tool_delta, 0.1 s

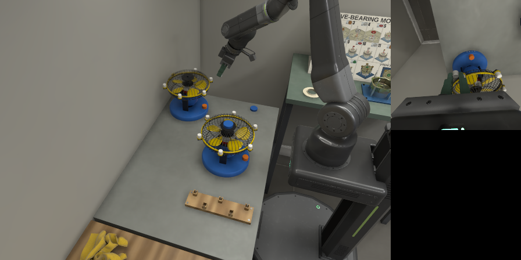R 100 677 1075, -37 92 12, -30 0 -95, 14. Base. Camera 862, -1 69 72, 100 2 0

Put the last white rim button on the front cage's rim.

R448503489504499509487 B500500500
